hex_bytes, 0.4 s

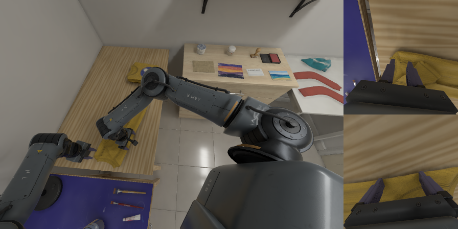R -273 745 162, -1 100 0, -29 0 -96, 94. L -465 696 77, 0 100 0, 27 0 96, 32. Base. Head -56 65. Camera 773, 0 90 43, 100 0 0

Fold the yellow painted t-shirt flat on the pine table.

7DF9806C38008008001C3800800800800800800A8D800800800800800
